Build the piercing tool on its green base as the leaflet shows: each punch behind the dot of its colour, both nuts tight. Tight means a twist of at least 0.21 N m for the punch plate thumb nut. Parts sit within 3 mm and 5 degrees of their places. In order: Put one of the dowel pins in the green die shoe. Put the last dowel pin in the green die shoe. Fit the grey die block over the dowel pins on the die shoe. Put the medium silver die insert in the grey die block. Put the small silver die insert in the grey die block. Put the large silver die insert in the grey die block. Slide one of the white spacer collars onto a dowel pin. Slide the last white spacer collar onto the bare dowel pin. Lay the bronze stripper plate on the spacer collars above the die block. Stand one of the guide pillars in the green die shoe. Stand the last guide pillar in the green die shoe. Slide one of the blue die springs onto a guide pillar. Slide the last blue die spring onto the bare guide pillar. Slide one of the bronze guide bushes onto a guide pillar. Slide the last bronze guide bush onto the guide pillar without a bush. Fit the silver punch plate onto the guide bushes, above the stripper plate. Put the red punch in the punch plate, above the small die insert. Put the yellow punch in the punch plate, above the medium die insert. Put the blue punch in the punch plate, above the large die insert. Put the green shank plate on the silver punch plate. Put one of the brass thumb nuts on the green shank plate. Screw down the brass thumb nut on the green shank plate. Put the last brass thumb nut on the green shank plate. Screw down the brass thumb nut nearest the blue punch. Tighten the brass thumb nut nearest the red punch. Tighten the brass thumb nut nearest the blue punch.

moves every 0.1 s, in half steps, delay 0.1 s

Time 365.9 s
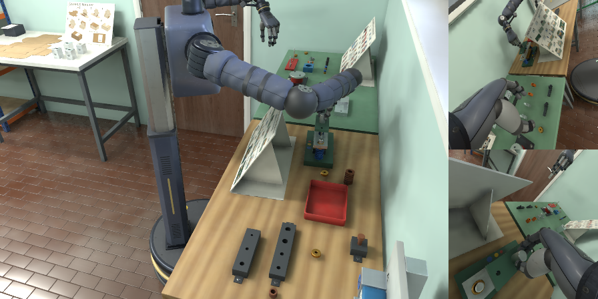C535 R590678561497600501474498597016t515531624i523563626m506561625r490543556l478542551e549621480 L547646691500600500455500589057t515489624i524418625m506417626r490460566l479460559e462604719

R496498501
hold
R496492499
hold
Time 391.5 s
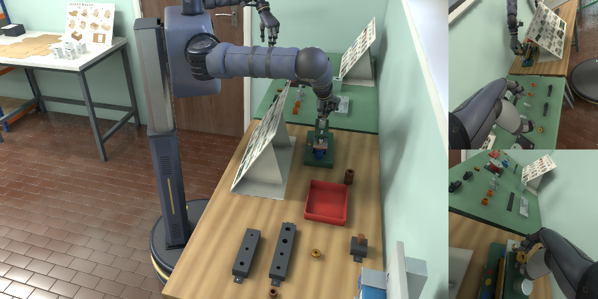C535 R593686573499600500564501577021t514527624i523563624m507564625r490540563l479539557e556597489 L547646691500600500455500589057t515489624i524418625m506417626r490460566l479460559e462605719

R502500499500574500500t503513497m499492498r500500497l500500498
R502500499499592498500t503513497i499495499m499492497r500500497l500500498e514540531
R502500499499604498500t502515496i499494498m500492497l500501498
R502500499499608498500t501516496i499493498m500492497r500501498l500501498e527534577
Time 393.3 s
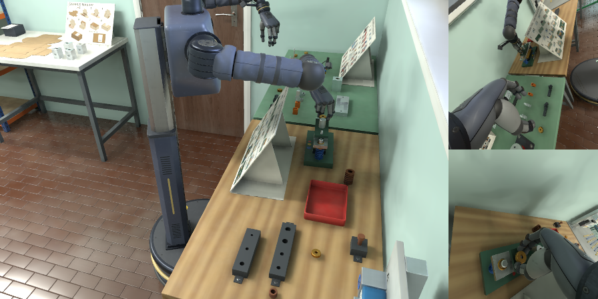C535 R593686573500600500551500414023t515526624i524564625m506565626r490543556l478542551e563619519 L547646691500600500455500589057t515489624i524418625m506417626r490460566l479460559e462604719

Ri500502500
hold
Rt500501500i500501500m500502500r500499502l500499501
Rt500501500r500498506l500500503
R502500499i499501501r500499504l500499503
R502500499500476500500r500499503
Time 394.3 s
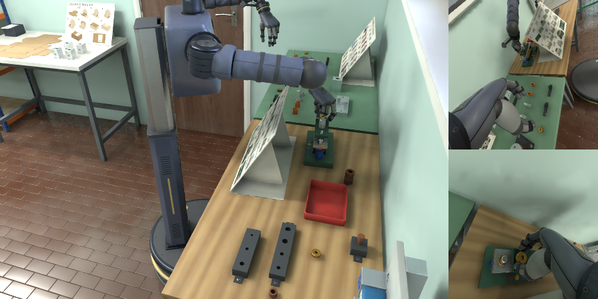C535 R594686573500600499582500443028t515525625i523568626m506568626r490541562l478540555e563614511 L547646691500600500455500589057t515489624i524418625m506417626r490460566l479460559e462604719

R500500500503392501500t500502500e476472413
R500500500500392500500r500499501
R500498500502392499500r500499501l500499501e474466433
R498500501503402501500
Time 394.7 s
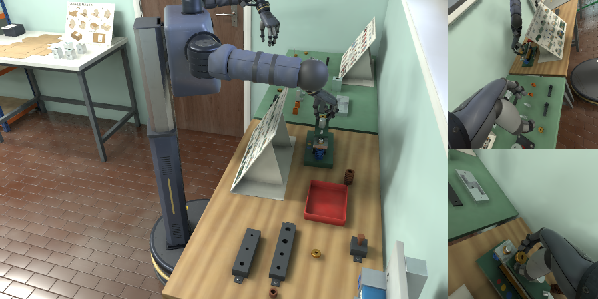C535 R594686573499600499598501521028t515525625i523567626m506568626r490541564l479540557e558607493 L547646691500600500455500589057t515489624i524418625m506417626r490460566l479460559e462604719

R500498500502422499500t499502499
R500498500502434499500t500501500e499456503
R500498500503442501500t499500500
R504496501502464499500t500499500
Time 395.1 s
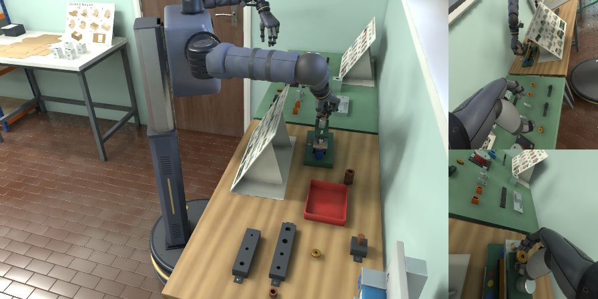C535 R593687573500600499566501575026t515526624i523567626m506568626r490540565l478539558e556599488 L547646691500600500455500589057t515489624i524418625m506417626r490460566l479460559e462604719

hold
hold
Rt500501500i500495500m500496500r500500502l501500502
Ri500494500m500494500
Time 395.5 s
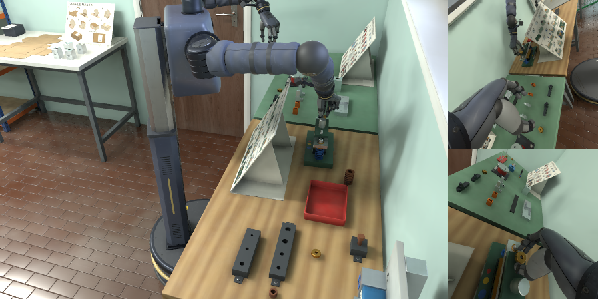C535 R594686573500600500553500585028t515525624i523567626m506568626r490540565l478539558e556594490 L547646691500600500455500589057t515489624i524418625m506417626r490460566l479460559e462604719

Rr500500501
Rt500504499i500497499m500499499
Rt501510498i500496498m500499498r500500498l500500498
Rr500500497
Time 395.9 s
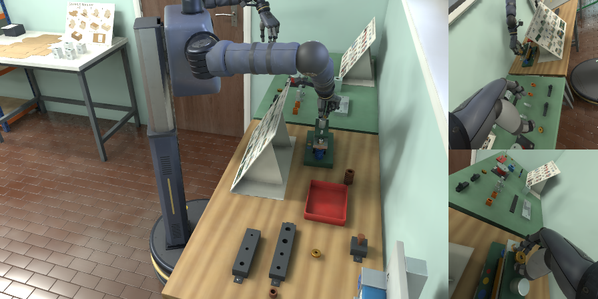C535 R594686573500600500553500585023t515525625i524563626m506563625r490540566l479539560e556594490 L547646691500600500455500589057t515489624i524418625m506417626r490460566l479460559e462604719

R498500501501502502500i499495498m500498499r500500497l501500497
R498502501501522502500t501510498i499494499m500497500r500500497l501500497
R500500500500546500500t501511497i499493498m500496499r500500497
R500500500499558498500t503513497i499493498m500495499r500500497l500500498
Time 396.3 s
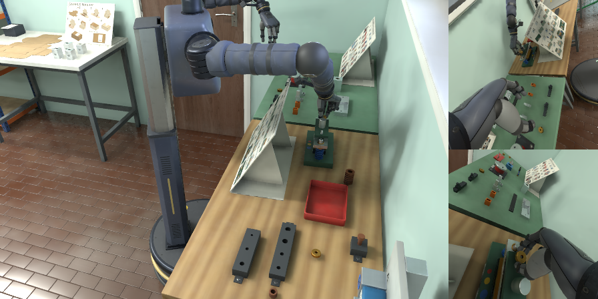C535 R593686573499600500559501581021t514527624i524563625m506564624r490540563l479539557e556595490 L547646691500600500455500589057t515489624i524418625m506417626r490460566l479460559e462604719

R502500499499568498500t503515496i498492498m500494498r500500497l500500498
R502500499500586500500t504517495i498491497m500493497l500500498e513542525 Le500502500
R502500499500602500500r500501497l500501498
R502500499499608498500l500501498e527530569
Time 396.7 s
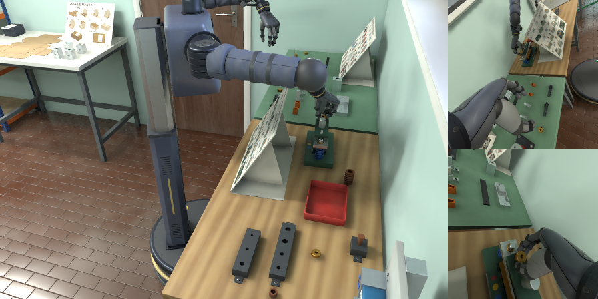C535 R593686573499600500592501540020t515528624i524563626m506563625r490540559l479539554e557606490 L547646691500600500455500589057t515489624i524418625m506417626r490460566l479460559e462604719

R502500499497608499500
R502500499498608501500e523528589
R500500500498608501500r499501499l500501499
R500498500498608501500
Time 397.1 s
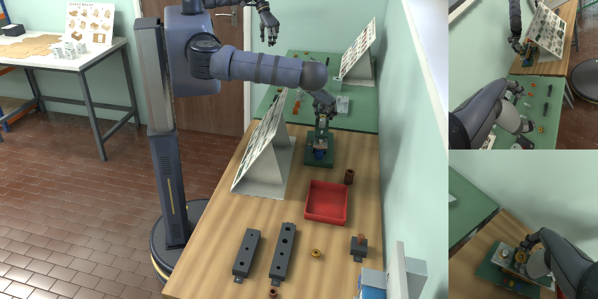C535 R594686573500600501592501460020t515527624i524562625m507562624r490541557l479540552e562613506 L547646691500600500455500589057t515489624i524418625m506417626r490460566l479460559e462604719

R500498500498592501500t502511498i499495499m500497499r500501500e504532570
R500500500498550501500t500502500i500499500m500499500r501499500l500499500
Rt500499500i500501500m500501500r501499501
Rt501497500i500502500m500502500l500499501
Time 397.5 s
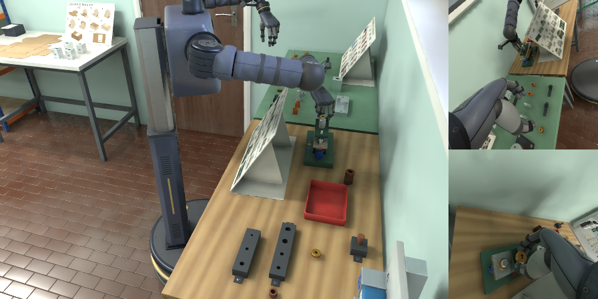C535 R593686573500600500551500414021t514527624i524563626m507563625r490541557l478541551e563619519 L548646691500600500455500589057t515489624i524418625m506417626r490460566l479460559e462604719

R500500500500500500500
hold
R500500500500482500500
R502500499500440500500t500501500i500503500m500502500r500499502l501500502
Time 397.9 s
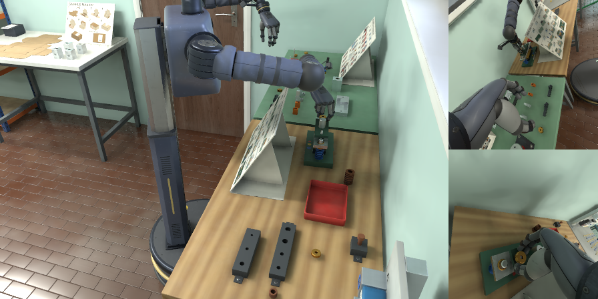C535 R593686572500600500551500414026t515524624i524565626m507565625r491540558l478540552e563619519 L547646691500600500455500589057t515489624i524418625m506417626r490460566l479460559e462604719

R502498499500408500500l501499504e497462434
R499498498500394500500
R499500498500392500500t500501500r499500502e484464413
R500500500501392502500t500502500
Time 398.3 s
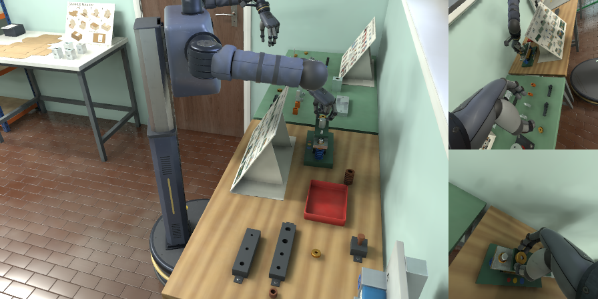C535 R594686573500600499591500458028t515524624i524568626m507567625r491539560l479539555e562613507 L547646691500600500455500589057t515489624i524418625m506417626r490460566l479460559e462604719

R501500502503392501500e473470416
R500500500503392501500r500501501
R497498499502400499500r500501501e477464451 Le500498500
R500498500502420499500t500502499
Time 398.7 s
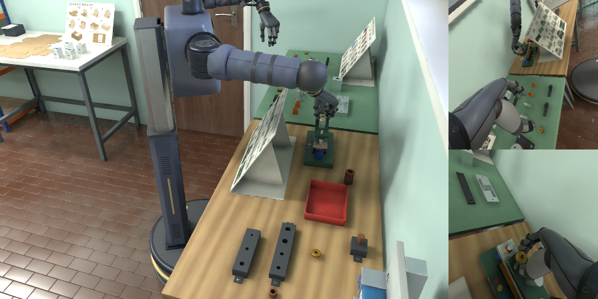C535 R593686573499600499593501538027t515525625i524568626m507567625r490540561l479539556e557606490 L547646691500600500455500589057t515489624i524418625m506417626r490460566l479460559e462604719

R501500502503434501500t500501500r500500502l500500501
R501500502503440501500l500500502e505438522
R503498501502458499500t500499500r500500502
R506496498
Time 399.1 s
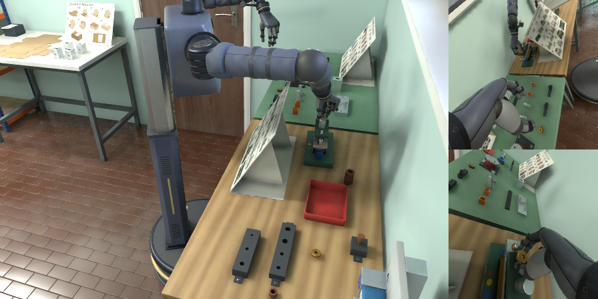C535 R593687573499600499559501581026t515526624i524568626m507567625r490540563l479539557e556596489 L547646691500600500455500589057t515489624i524418625m506417626r490460566l479460559e462604719

hold
Ri500498500m500500501r500500502l500500501
R500500500i500494500m500496501
hold
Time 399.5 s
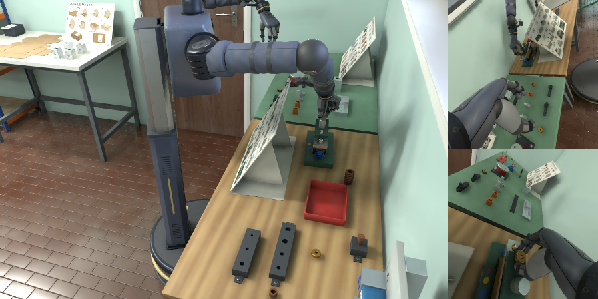C535 R594686573500600500553500585027t515525624i524567626m507567625r490540564l478539558e556593491 L547646691500600500455500589057t515489624i524418625m506417626r490460566l479460559e462604719

Rt500501500i500499500m500499500
Rt500507499i499497499m499498499r500500499
Rt501512498i499496498m499497498r500500497l501500497
Rt501513497i499494498m500496498
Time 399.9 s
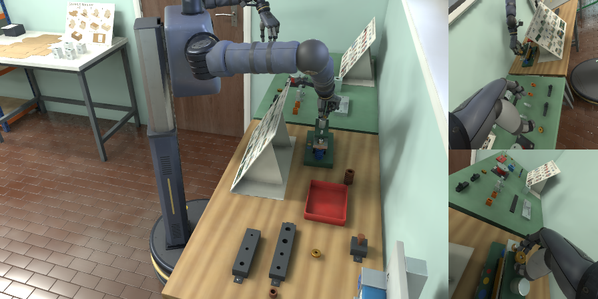C535 R594686573500600500553500585024t515525624i524564626m506564625r490540566l478539559e556593491 L547646691500600500455500589057t515489624i524418625m506417626r490460566l479460559e462604719

R498500501500514500500t501513497i499493498m500495498r500500497
R500500500500538500500r500500497l501501498
R500500500500556500500t502513497i499492498m500494498l501501498
R502500499500564500500t504516496i498491498m500493498r500500497l500501498
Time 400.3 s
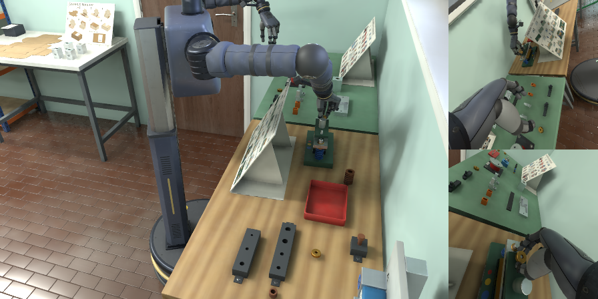C535 R593686573499600500564501577021t513527624i524563625m506564625r490540562l479539556e556597489 L547646691500600500455500589057t515489624i524418625m506417626r490460566l479460559e462604719

R502500499500582500500t504517495m500492497r500500497l500500498
R502500499499600498500i498491497l500500498e520534542
R502500499499606498500m499493497r500501498l500501498 Le500498500
R502498499497608499500
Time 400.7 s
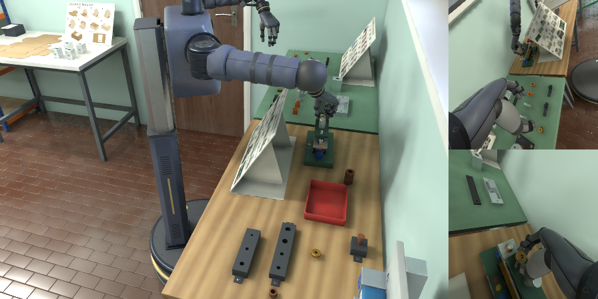C535 R594686573499600500593501536020t515528624i524563626m507563625r491540559l479540553e558607492 L547646691500600500455500589057t515489624i524418625m506417626r490460566l479460559e462605719

R502500499498608501500
R500500500498608501500r499501499l500501499
R500498500498608501500e512536587
R500498500498602501500
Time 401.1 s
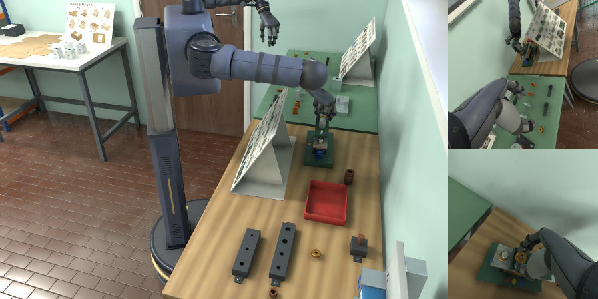C535 R594686573500600501585501448020t515527624i524563625m506562625r490541557l479541552e562614509 L547646691500600500455500589057t515489624i524418625m506417626r490460566l479460559e462604719

R500498500498564501500m500494498r500501499
R500498500498522501500
hold
hold
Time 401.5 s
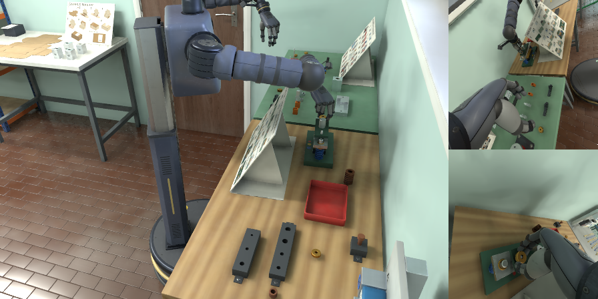C535 R593686573500600500551500414020t514528624i524563625m506563625r490542556l478542551e563619519 L547646691500600500455500589057t515489624i524418625m506417626r490460566l479460559e462604719

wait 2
Rt501509498i499496499m500497499
Rt500499500i500499500m500499500
Rt500498500i500501500m500501500
Rt500498500i500503500m500503500
R500500500t500499500
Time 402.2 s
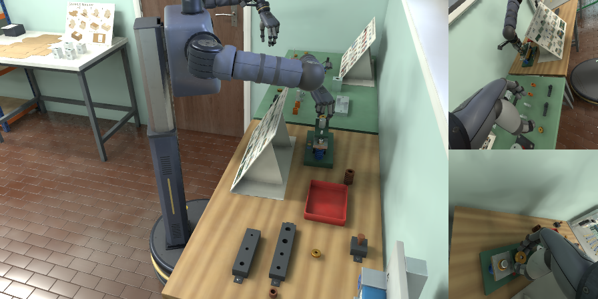C535 R594686572500600500551500414023t514525624i524564626m506563625r490542556l478542551e563619519 L547646691500600500455500589057t515489624i524418625m506417626r490460566l479460559e462604719

hold
hold
hold
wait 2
R500500500500476500500
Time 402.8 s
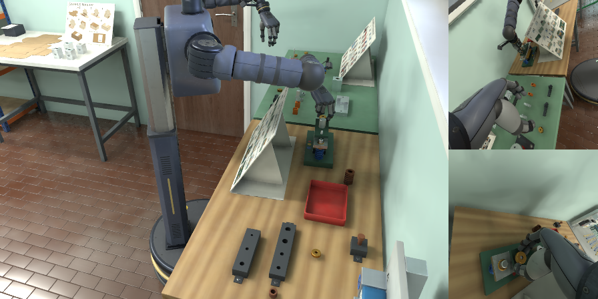C535 R594686573500600500551500414027t514524624i524566626m506566625r490542556l478542551e563619519 L547646691500600500455500589057t515489624i524418625m506417626r490460566l479460559e462604719

R502500499500432500500e500472456
R501500497500402500500t501501500i500501500m500502500r500498503l500500502
R499500498502394499500r500498506l500500503e490460417
R497500499502392499500t500502500
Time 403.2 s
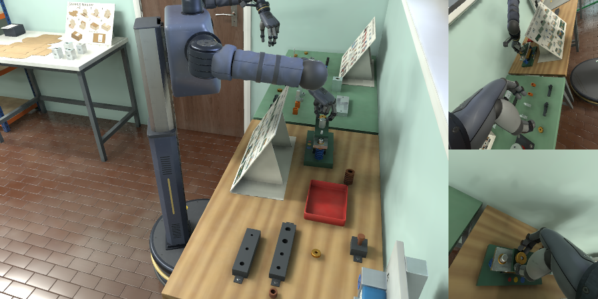C535 R594686573500600499588500452028t515524624i524567626m506567625r490541558l478542552e563614511 L547646691500600500455500589057t515489624i524418625m506417626r490460566l479460559e462604719

R498498501500392500500r500500503
R500500500501392502500t500503500l500499501e473468418
R500500500501392502500 Le500498500
R500498500502402499500
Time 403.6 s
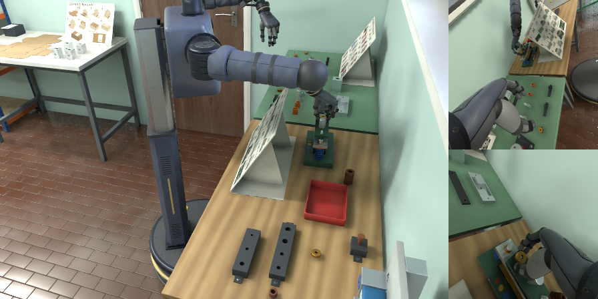C535 R594687573499600499595501531027t515525625i524567626m506568625r490540562l478541554e558607493 L547646691500600500455500589057t515489624i524418625m506417626r490460566l479460559e462605719

R500496500504422499500l500499501
R500500500503438501500
R501500502501444502500t500500499
R503498501502462499500t500499500l501500501e504454520
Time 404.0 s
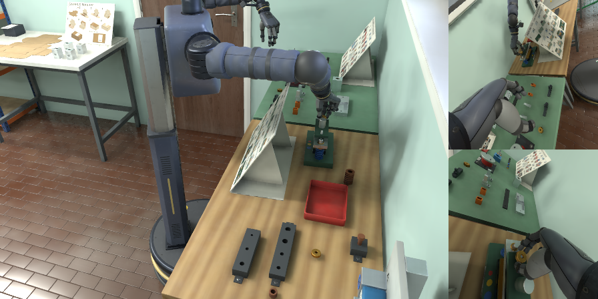C535 R593686573499600499563501578026t515526625i524567626m506568625r490540562l478540555e556599488 L547646691500600500455500589057t515489624i524418625m506417626r490460566l479460559e462604719

hold
hold
Ri500497500m501498500r500500504l500499504
Ri500494500m501495500
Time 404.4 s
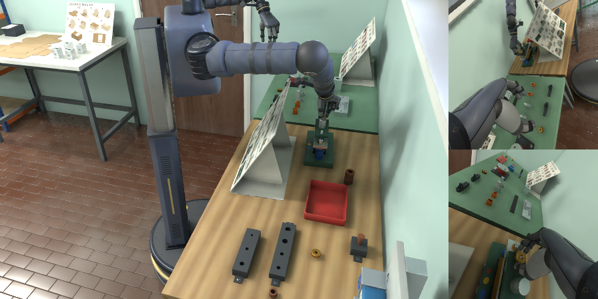C535 R593686573500600500553500585028t515525625i524567626m506568625r490540562l479540556e556593491 L547646691500600500455500589057t515489624i524418625m506417626r490460566l479460559e462604719

hold
Rt500504499i500499499m500500499
Rt500510498i499497499m500499499r500500499l501500498
Rt501515496i499495498m499496498r500500497
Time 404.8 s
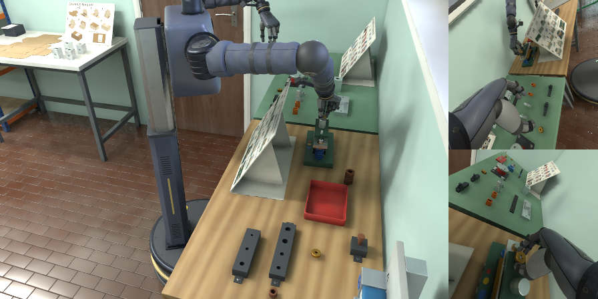C535 R594686573500600500553500585024t515525625i524564625m506564625r490540566l478539560e556593491 L547646691500600500455500589057t515489624i524418625m506417626r490460566l479460559e462604719

Ri499494498l501500497
R500500500498520501500t501512497i499493498r500500497l501500497e498528488
R501500502498544501500r500500497
R502500499500558500500t502513497i499493498m500495498r500500497l500500498
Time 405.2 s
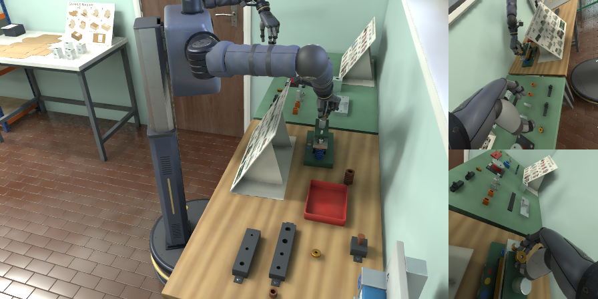C535 R593686573499600499562501578021t514528624i524564625m506564625r490540562l479539556e556596489 L547646691500600500455500589057t515489624i524418625m506417626r490460566l479460559e462604719

R502500499502566499500t503516496i499492498m500494498r500500497l500500498
R502500499499584498500r500500497l500500498e511536522
R502500499499600498500l500501498
R503500501499608498500t503517495i498491497m500494498r500501498l500501498e527532569
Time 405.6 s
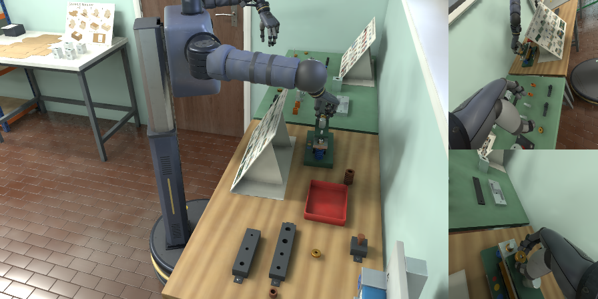C535 R593686573500600500595500532020t514528624i524564625m506563624r490540559l479539554e556606489 L547646691500600500455500589057t515489624i524418625m506417626r490460566l479460559e462604719

R503500501498610501500
R502500499498608501500r500501498l500501498e524528591
R500500500498608501500t504517495r499501499
R500500500498608501500e510534583
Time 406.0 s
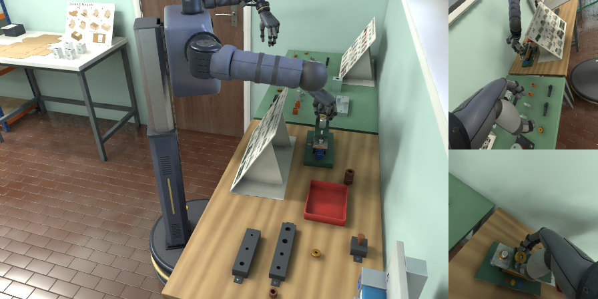C535 R594686572500600501588500453020t514528624i523563625m506563624r491541557l479541551e562613505 L547646691500600500455500589057t515489624i524418625m506417626r490460566l479460559e462604719

R500500500498594501500t503511497i499495498m500496498r500501500
R500498500498554501500t501503500i500499500m500499500r501500500
Rt500499500i500501500m500501500l500500501
Rt500498500i500502500m500502500
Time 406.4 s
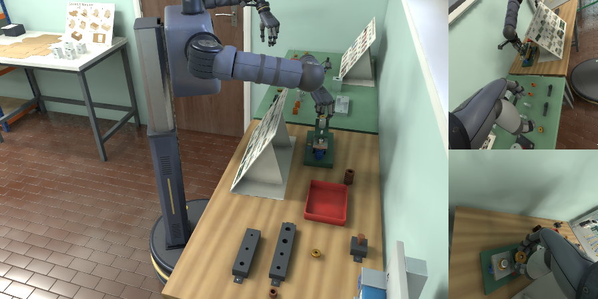C535 R593686573500600500551500414022t513526624i523564625m506563625r491542557l478541551e563620519 L547646691500600500455500589057t515489624i524418625m506417626r490460566l479460559e462604719

Ri500502500
hold
R500500500500486500500m500501500
R502500499500446500500e500480468
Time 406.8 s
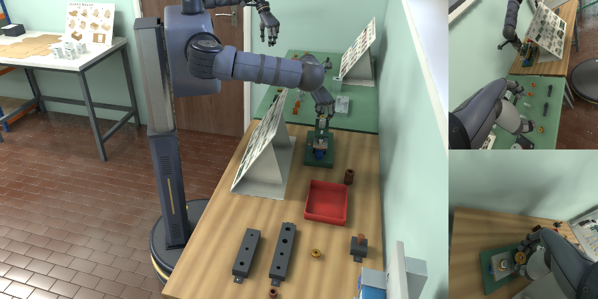C535 R594686573500600500552500415026t513524624i523566625m506565625r491541557l478541552e563619519 L547646691500600500455500589057t515489624i524418625m506417626r490460566l479460559e462604719

R502500499500410500500
R499500498500394500500i500501500m500501500r500499502l500499501e491464423
R499500498501392502500t500501500
R500500500501392502500e479468416
